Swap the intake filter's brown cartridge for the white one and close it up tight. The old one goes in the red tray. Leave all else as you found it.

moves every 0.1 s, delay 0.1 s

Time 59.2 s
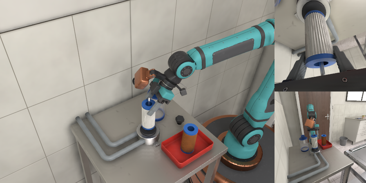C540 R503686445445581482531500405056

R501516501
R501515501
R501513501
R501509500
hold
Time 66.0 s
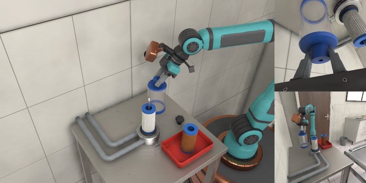C540 R514673478445583494510500401036

R497422487500493501500
R495422482500493501500
R494423478500493501500
R492426472500493501500
R490430466500493500500
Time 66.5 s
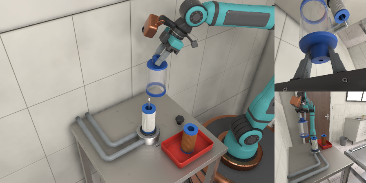C540 R512641471445583489520500402036

R487440458500493500500
R486452452499493501500
R486473451499494501500
R488492454
R491507466
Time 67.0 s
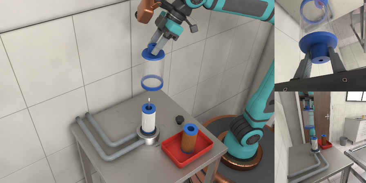C540 R506620453447583484529500404036

R495513479500499500500
R499511491
hold
hold
hold
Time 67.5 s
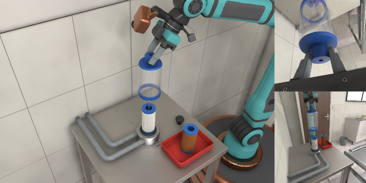C540 R504625445447583483530500405036

hold
R501506501
R501516501
R501534501
R501550500
R502565500
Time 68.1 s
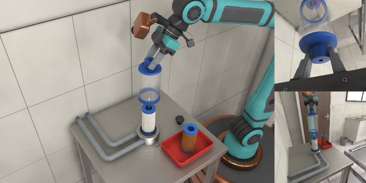C540 R504632445447583483530500405036

R502572500
R502569501
R502560501
R502546501
R502536501
